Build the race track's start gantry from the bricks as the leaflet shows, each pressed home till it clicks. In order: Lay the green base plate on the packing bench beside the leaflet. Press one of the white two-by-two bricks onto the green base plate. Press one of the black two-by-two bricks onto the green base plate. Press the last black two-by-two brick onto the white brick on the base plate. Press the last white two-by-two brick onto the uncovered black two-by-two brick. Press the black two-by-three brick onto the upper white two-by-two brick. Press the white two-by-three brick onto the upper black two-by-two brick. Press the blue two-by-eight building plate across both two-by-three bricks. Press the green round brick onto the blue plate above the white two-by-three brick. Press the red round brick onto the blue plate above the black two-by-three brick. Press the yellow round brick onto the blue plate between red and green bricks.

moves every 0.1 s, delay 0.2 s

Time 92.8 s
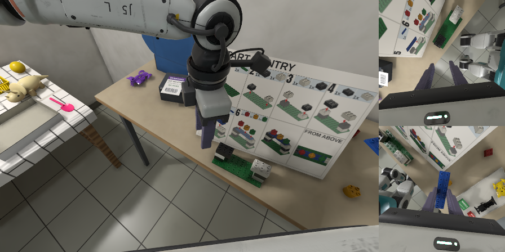C552 R599574283501600501597499523030e637532225 L507585310501600500522500402048e435504292 E494552

R451513520499485502500
R454515525499485502500 L500500500
R459515526500486501500
R466513524500487501500e485501546 Le499500500
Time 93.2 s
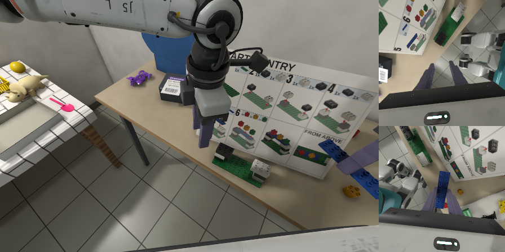C552 R577578288501600500590499544030e635532250 L507585310500600500522500403048e435503291 E494552

R472511520500487501500
R479508515501490501500
R485506510501494501500
R492504506501497500500
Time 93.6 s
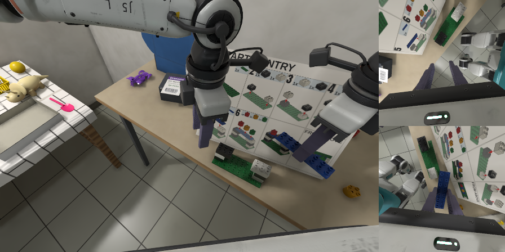C552 R563584298500600500579500562030e629533268 L507585310500600500522500403048e435503291 E494552

R497502502500498500500
R499500500
hold
hold
